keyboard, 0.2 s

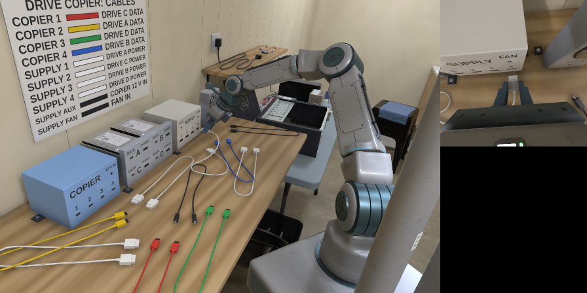R -18 508 1102, -44 87 22, 43 0 90, 22. Base. Camera 548, 3 47 88, 100 -6 0

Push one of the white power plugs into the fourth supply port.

> a8 w3 x22
